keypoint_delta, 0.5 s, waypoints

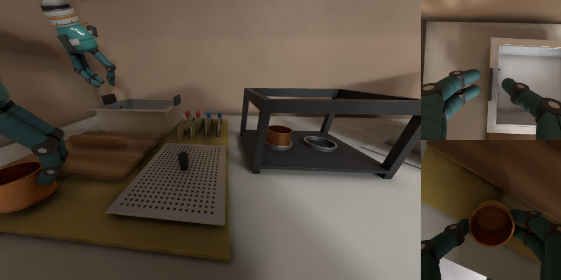R -253 119 142, -8 98 16, 90 0 44, 48, tips 0 -33 145, 12 32 146, -12 32 146. L -349 22 500, 4 91 42, 99 0 -11, 28, tips 0 23 145, 12 -22 146, -12 -22 146. Base. Camera 176, 0 43 90, 100 0 0

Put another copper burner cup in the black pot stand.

R550444516520499526503500481t500516496i500488497m500487497 L500500500504500499495500500t500500500i500500500m500500500
